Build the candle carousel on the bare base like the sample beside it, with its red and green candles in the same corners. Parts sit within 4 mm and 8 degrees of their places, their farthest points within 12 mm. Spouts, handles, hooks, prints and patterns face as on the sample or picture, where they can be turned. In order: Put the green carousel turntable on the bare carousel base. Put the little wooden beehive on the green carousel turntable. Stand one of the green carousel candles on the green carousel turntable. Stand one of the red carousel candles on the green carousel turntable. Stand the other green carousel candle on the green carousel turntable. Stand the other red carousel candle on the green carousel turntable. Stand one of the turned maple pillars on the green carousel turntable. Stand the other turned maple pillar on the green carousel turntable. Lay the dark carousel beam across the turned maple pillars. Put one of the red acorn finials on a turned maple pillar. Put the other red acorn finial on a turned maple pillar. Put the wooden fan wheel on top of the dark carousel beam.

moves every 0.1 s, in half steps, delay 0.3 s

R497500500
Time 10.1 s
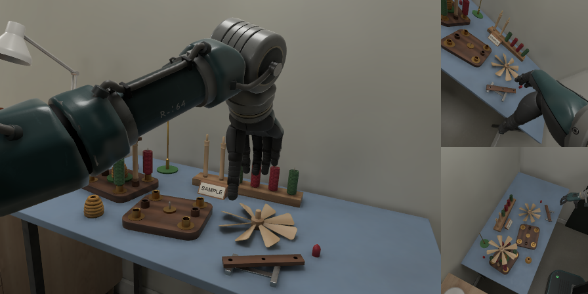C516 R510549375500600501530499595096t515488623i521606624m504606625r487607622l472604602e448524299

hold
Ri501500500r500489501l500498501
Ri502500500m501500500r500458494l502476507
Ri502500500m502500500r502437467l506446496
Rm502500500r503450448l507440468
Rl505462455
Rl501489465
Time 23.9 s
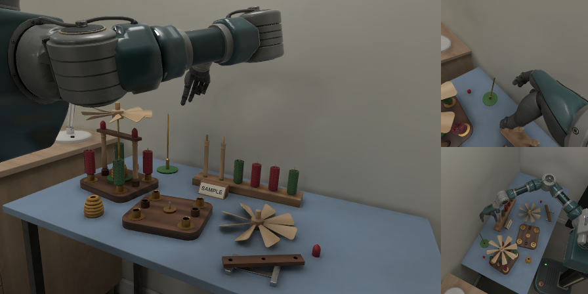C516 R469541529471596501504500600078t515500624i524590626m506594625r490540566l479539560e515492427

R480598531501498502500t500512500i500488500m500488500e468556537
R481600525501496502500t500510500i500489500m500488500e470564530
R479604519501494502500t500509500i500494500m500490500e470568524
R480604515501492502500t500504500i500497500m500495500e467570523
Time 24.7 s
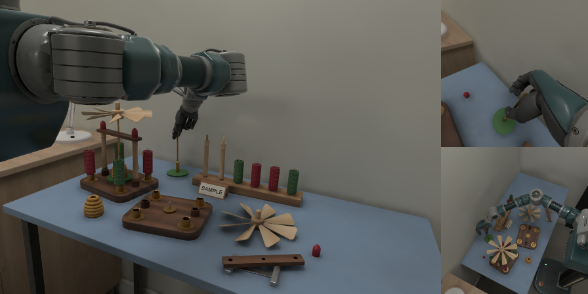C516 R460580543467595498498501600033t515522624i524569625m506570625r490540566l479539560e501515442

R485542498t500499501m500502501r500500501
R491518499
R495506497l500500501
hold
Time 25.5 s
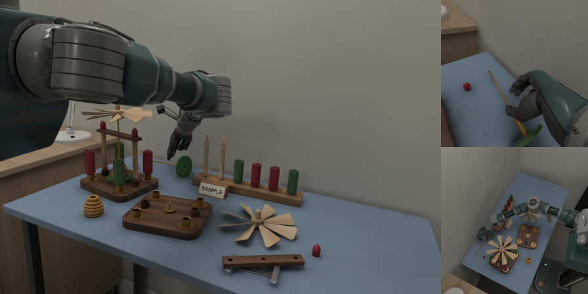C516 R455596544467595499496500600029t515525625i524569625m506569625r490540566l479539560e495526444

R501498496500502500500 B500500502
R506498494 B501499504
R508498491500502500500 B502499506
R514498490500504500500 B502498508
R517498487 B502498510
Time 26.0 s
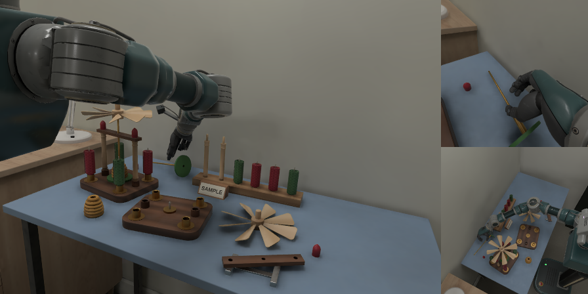C516 R455596544467595499496500600029t515525625i524569625m506569625r490540566l479539560e495525444

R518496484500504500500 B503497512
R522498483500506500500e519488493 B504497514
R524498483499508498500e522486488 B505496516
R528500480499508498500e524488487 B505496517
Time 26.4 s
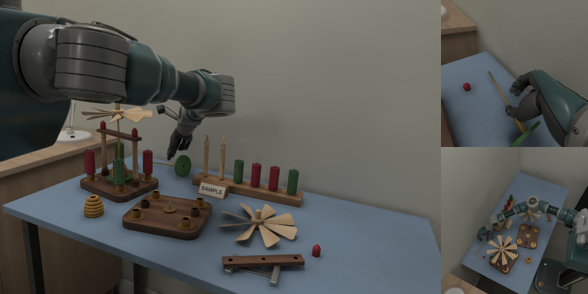C516 R455595544467594499496500600029t515525625i524569625m506569625r490540566l479539560e499524445

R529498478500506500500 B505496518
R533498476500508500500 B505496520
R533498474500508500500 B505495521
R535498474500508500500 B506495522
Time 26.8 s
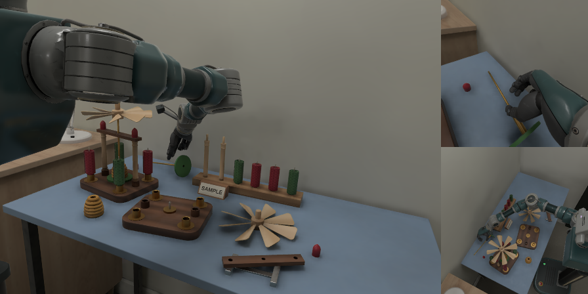C516 R456596544468595499496500600029t515525625i524569625m506569625r490540566l479539560e503521448

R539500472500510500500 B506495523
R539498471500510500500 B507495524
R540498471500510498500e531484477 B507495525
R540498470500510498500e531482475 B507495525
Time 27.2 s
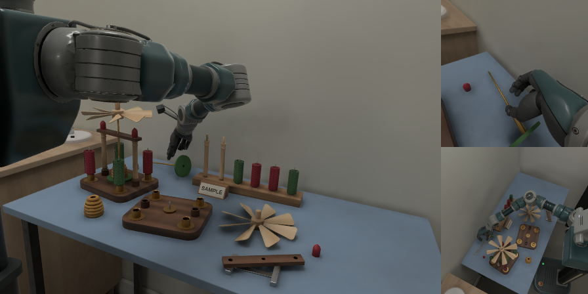C516 R456595544467594499496500600029t515525625i524569625m506569625r490540566l479539560e508518451

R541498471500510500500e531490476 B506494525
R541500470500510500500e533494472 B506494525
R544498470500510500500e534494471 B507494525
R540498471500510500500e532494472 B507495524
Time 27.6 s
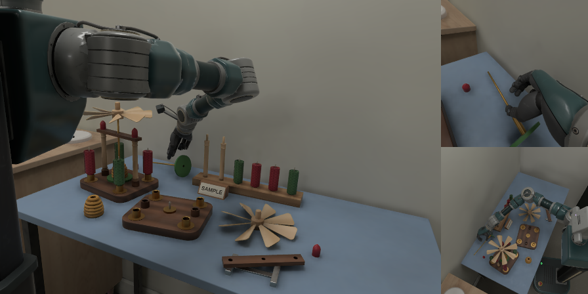C516 R455595544468595499496500600029t515525625i524569625m506569625r490540566l479539560e511516454

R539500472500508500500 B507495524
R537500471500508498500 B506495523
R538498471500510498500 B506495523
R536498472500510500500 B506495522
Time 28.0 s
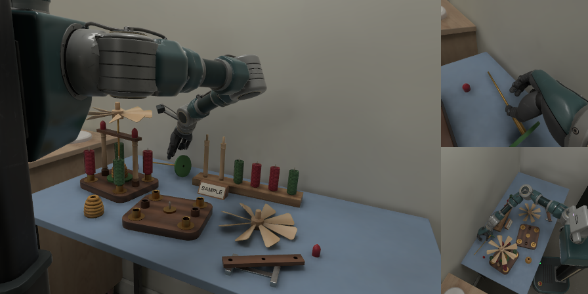C516 R456595544467594499496500600029t515525625i524569625m506569625r490540566l479539560e516514458

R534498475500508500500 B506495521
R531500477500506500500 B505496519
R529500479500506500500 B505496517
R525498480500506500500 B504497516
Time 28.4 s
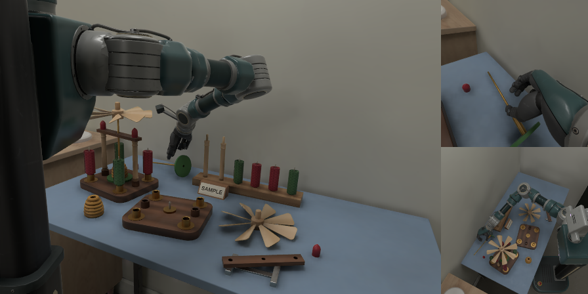C516 R455595544467595499496500600029t515525625i524569625m506569625r490540566l479539560e520514461

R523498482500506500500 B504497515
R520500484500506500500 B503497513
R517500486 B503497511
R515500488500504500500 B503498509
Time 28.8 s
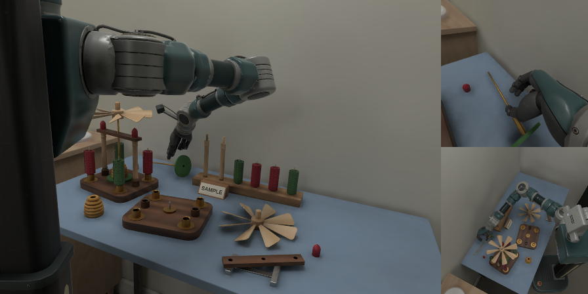C516 R455595544467595499496500600029t515525625i524569625m506569625r490540566l479539560e522514463

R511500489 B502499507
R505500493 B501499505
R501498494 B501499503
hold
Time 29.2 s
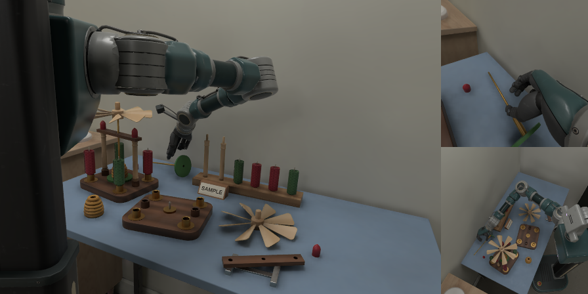C516 R455595544467594499496500600029t515525625i524569625m506569625r490540566l479539560e524515464

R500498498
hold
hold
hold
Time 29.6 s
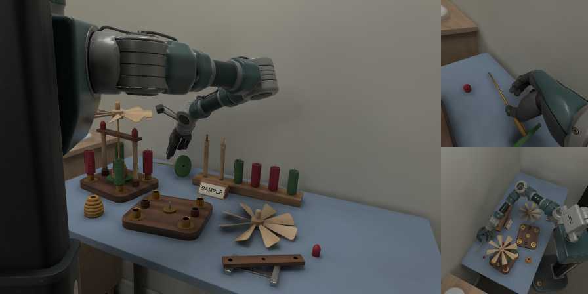C516 R455595544467594498495500600029t515525625i524569625m506569625r490540566l479539560e524515465

R506492503500506500500t500496500i500503501m500504500
R511486506498512498500
R507488505493516491500i500503500
R501496504488518482500
R496500503483520478500
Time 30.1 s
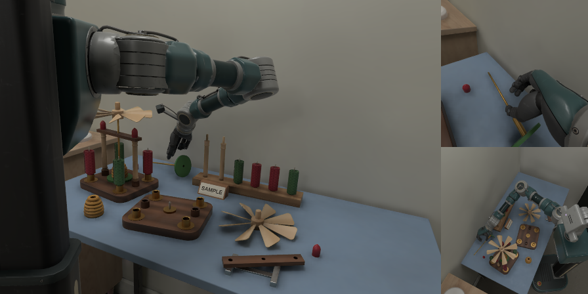C516 R456595545467594499498500600033t515523625i524571626m506571625r490540566l479539560e525514464

R494502501479520475500
R494504501477520477500
R494504499477520477500
R494502499475520478500
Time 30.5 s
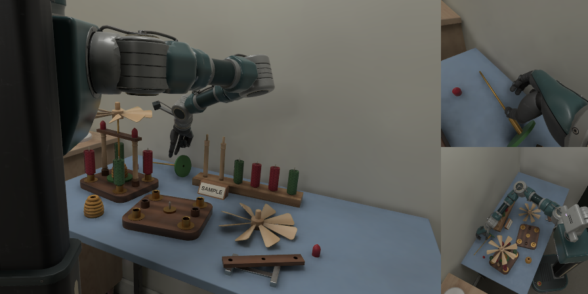C516 R457594546479598494512509599036t515521625i524572625m506573625r490540566l479539560e519512470

R492504499474520480500
R492504501474522480500e439492536
R494504499474522482500
R494504499474522482500
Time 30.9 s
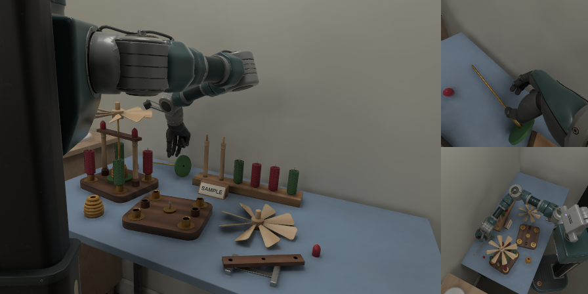C516 R457595546493597478529523593036t515521625i524573625m506573625r490540566l479539560e508511478

R494506499474522484500
R494504499476522487500
R496504499477520489500
R496504497483516492500
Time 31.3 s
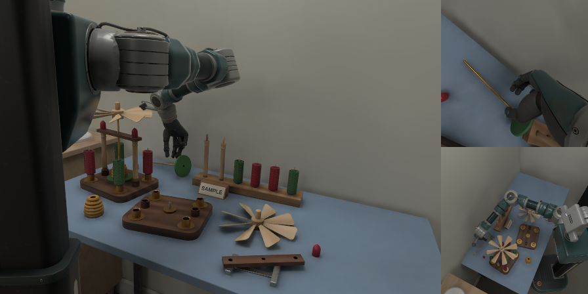C516 R457596546500592461547534581036t515521625i524573625m506573625r490540566l479539560e495512485

R496502497491510495500
R499500496496506497500
R498498498498502498500
R498498498
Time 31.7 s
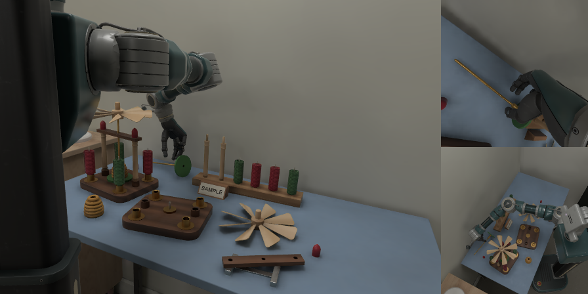C516 R456597545500585448560542569036t515521625i524573625m506573625r490540566l479539560e485515488

hold
hold
R501504496
R499508496
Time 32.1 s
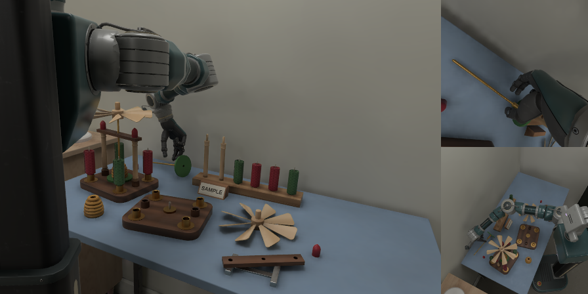C516 R456597545501585447561542567036t515521625i524573625m506573625r490540566l479539560e484515488

R499510496
R497510496
R499510494502500500500
R499510494
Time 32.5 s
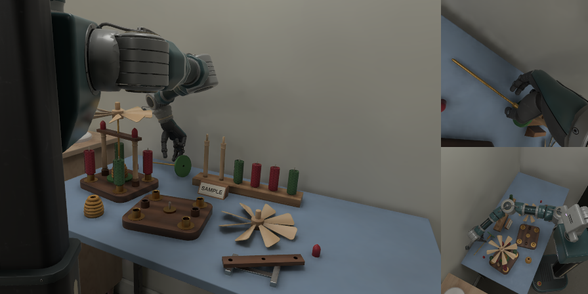C516 R456598545501585447561542567036t515521625i524573625m506573625r490540566l479539560e484515488

R499508494
R497508492
R497508492
R499508492
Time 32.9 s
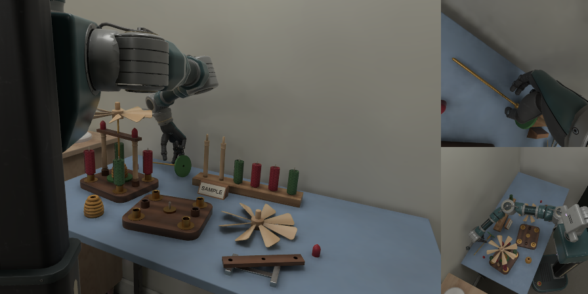C516 R456601544500585447561541567036t515521625i524573625m506573625r490540566l479539560e485517488

R499508492
R499510492
R499510492
R499508492
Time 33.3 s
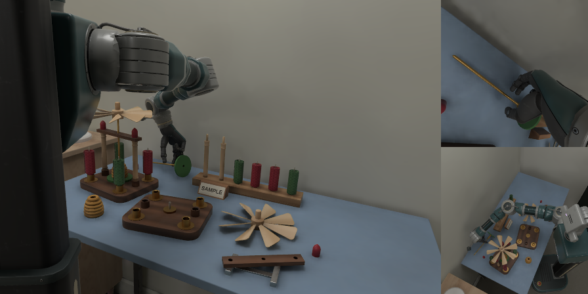C516 R456603543500585448561541568036t515521625i524573625m506573625r490540566l479539560e485518488

R499508492
R499508492
R497508492
R498498498
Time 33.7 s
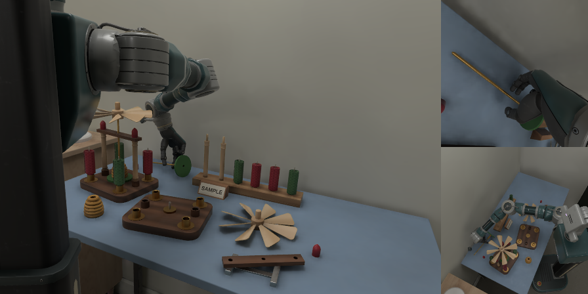C516 R456605542500585448561541567036t515521625i524573625m506573625r490540566l479539560e486519487

hold
hold
hold
hold
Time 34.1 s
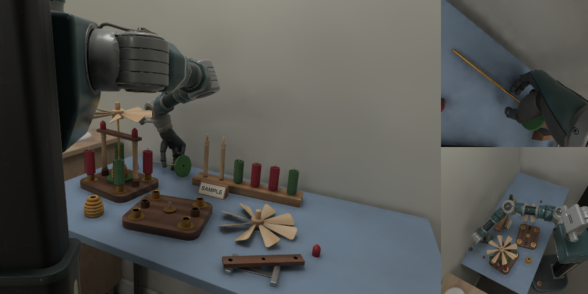C516 R456606542500585448561541568036t515521625i523571625m506573625r490540566l479539560e486519487

hold
R498492502t500503500i500500501m500498500
R499486506t500506500i500496500m500495500
R499488504t500506500i500495500m500495500
R498494500t500505500i500494500m500495500
R498498498t500505500i500495500m500495500
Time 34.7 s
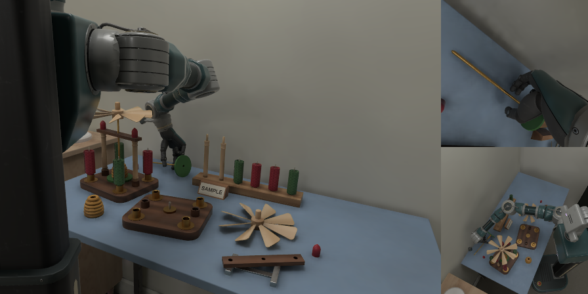C516 R456604543500585448561541567032t515524625i523571626m506571625r490540566l479539560e486519487

Rt500504500i500495500m500495500
Rt500504500i500494500m500495500
Rt500505500i500495500m500495500
Rt500505500i500494500m500495500
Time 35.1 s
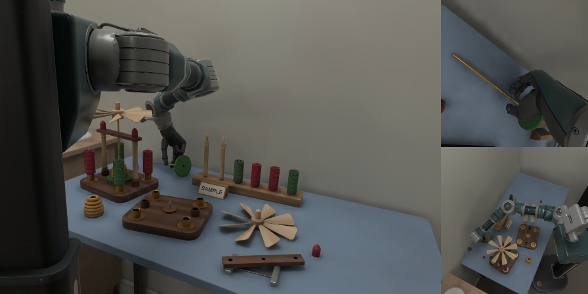C516 R456604543500585448561541568019t515530625i524564625m506564625r490540566l479539560e485518488

Rt500505500i500494500m500495500
Rt500505500i500494500m500495500
Rt500505500i500494500m500495500
Rt500501500i500498500m500494500
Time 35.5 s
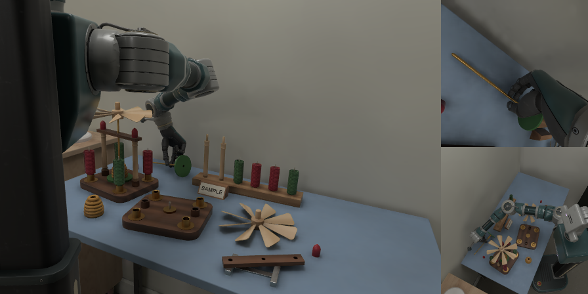C516 R456604543500585448561541567008t515535625i524558626m506559626r490540566l479539560e485518488

Rt500505498i499497499m500498499
Rt501512495i499495497m500497497r500500498l500500498
Rt502518493i498492497m500495496r500500497
Ri498492496m500494496r500500497l501500497
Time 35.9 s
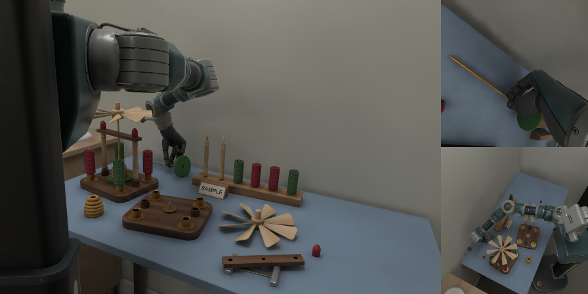C516 R456604543500585448561541567003t515536625i524554626m506554626r490540566l479539560e485518488

Rm499493497r500500497l501501497
Rr500500497
Ri498491497r500500497l500500498
Rr500500497l500500498
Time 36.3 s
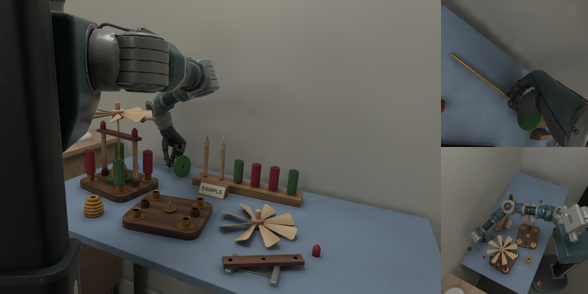C516 R456604543500585448561541567000t516539624i524554626m507554625r490540563l479539557e485518488

R498496498
R498482498r500501497l500501498
R498464498500498500500
R499446496506494503500
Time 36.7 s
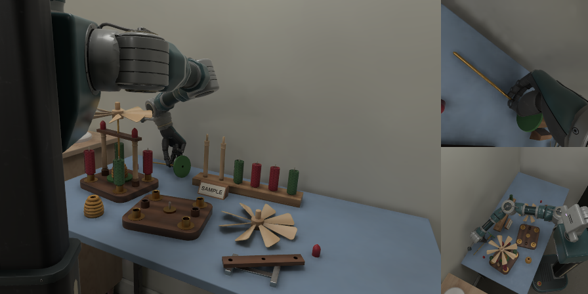C516 R456604543500585447561541567000t516539624i524554626m506554625r491540559l479540554e485518488

R499434494513490508500m500493496r499501499l500501499
R498424488519486513500
R496420483524484515500e572450471
R496422481526482518500r500502499l500501499e573452463
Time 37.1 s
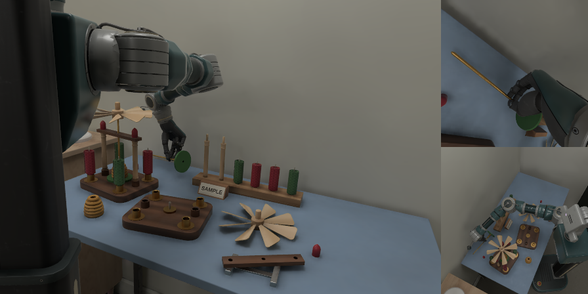C516 R456596543501586450559540570000t515539624i524554626m506554625r491541557l479540552e488515487

R494426481526482518500
R494432483526482520500
R494434485526482520500
R496438487523480521500
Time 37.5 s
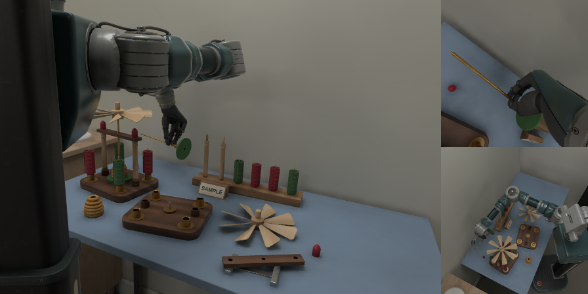C516 R455579540494594467543532584000t515539624i524554626m506554625r490543556l478542551e507503479

R495438489521480521500
R497440492521478521500
R497442494519478521500
R496444497517476522500e538494459
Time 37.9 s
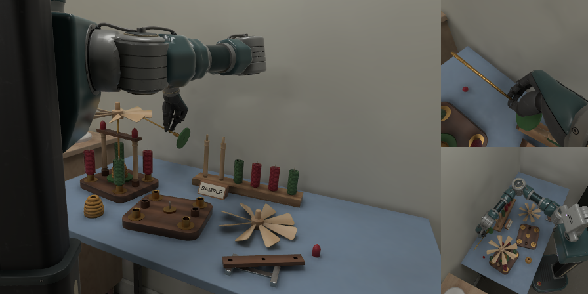C516 R454566538483597483526521594000t515539624i524554626m506554625r490543556l478542551e519501469

R494442501515476524500
R496440503515476524500
R497436506515478524500
R499436506513478524500
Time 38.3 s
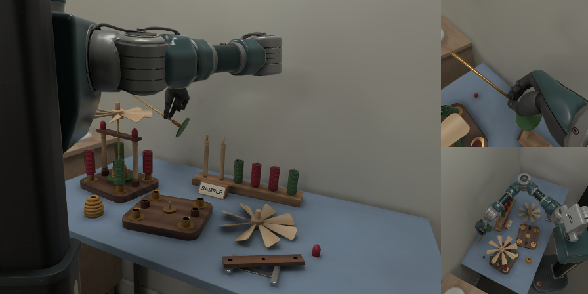C516 R453554538470595491507512599000t515539624i524554626m506554625r490543556l478542551e527500461

R497436506509480521500
R496446503508486517500
R498458502504492513500
R498476498
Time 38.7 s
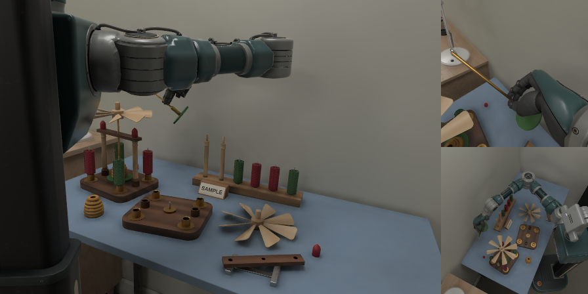C516 R452540540456589493490503599000t515539624i524554626m506554625r490543556l478542551e531501456

hold
R496498497
hold
hold
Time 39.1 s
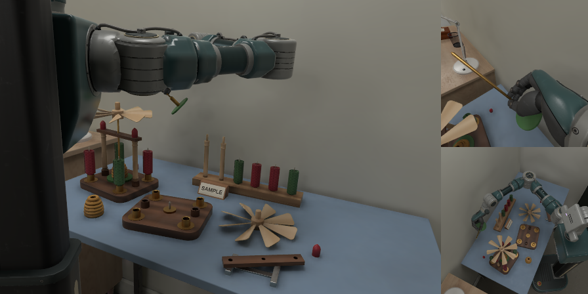C516 R452535540451587493486500599000t515539624i524554626m506554625r490543556l478542551e532501455

hold
B499500497
B497501490
B494503478
B491505465
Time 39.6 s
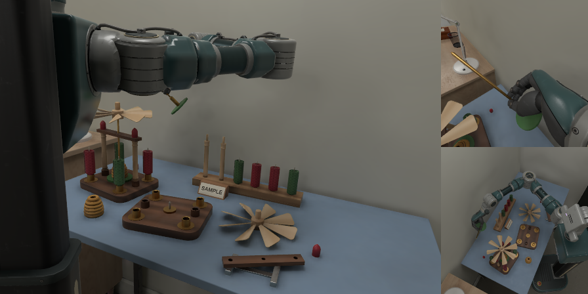C516 R452535541451587493487500599000t515539624i524554626m506554625r490543556l478542551e532501455

B488506454
B486507445
B484508437
B482509429
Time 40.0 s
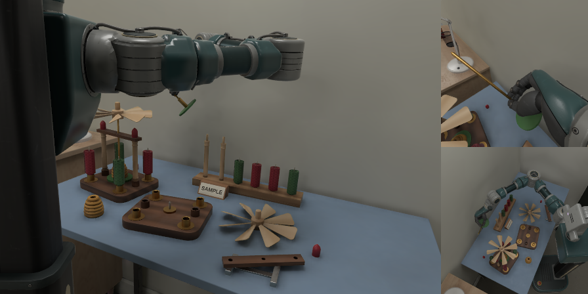C516 R464535534451587498496500600000t515539624i524554626m506554625r490543556l478542551e537501441

B480510424
B480510421
B480511419
B480511419
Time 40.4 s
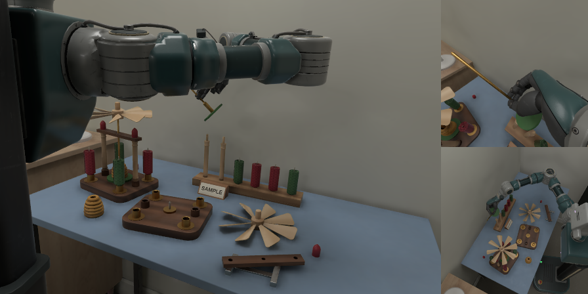C516 R490535515451587508516500599000t515539624i524554626m506554625r490543556l478542551e542501409

B480511421
B481510425
B482509430
B484508437
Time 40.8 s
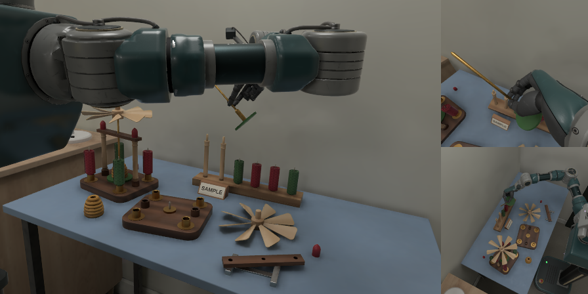C516 R511535491454587518536500593000t515539624i524554626m506554625r490543556l478542551e541501381

B486507446
B488506455
Rt503514495 B491504466
B495502478
